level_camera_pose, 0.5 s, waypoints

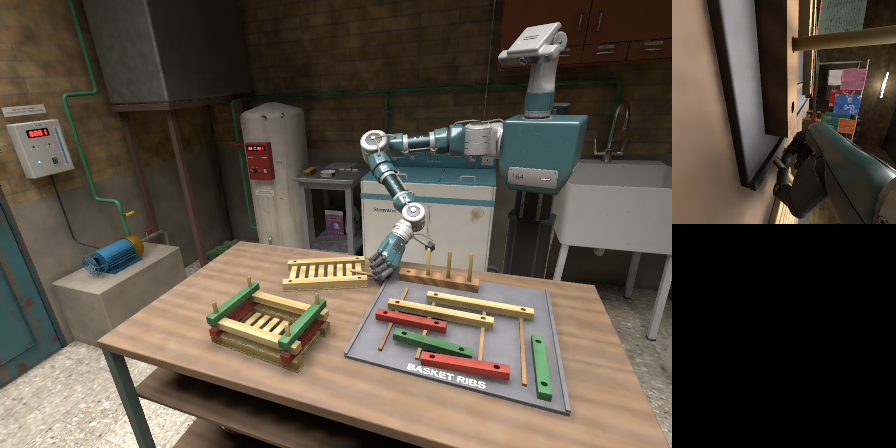R 72 555 938, -73 68 6, -8 0 -100, 0, tips 18 35 106, 19 55 108, 6 44 66, -9 40 59, -20 37 56. Base. Camera 1427, -2 38 93, 100 6 0
R518639484427568506492500400000t500500500i500500500m500500500r500500500l500500500 B500500500

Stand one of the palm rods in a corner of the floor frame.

R518634484t501506497i501495497l501500500
